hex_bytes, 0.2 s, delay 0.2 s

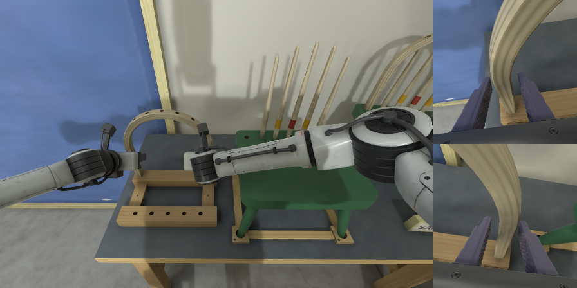R -20 488 479, 0 65 76, 100 0 0, 44. L -277 490 479, 0 66 75, 100 0 0, 44. Base. Head 0 42. Camera 604, 0 67 74, 100 0 0

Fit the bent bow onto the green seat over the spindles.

7F8803804800800800F79805805804800800800F7C800800800800800
